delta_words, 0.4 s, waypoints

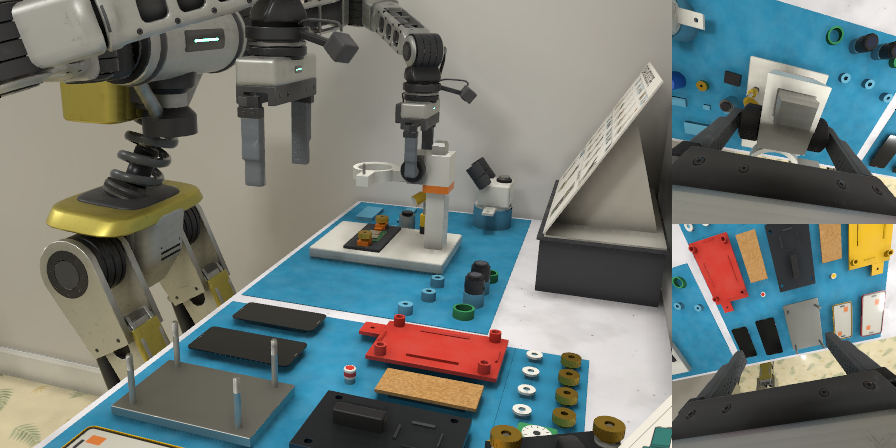R -63 174 796, 0 100 0, -36 0 -93, 110. L 159 287 1316, 0 100 0, -35 0 -94, 110. Base. Camera 1211, 0 30 96, 100 -1 0

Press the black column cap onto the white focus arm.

R right 0 L up 23 away 1 tipaway 0 B500500500
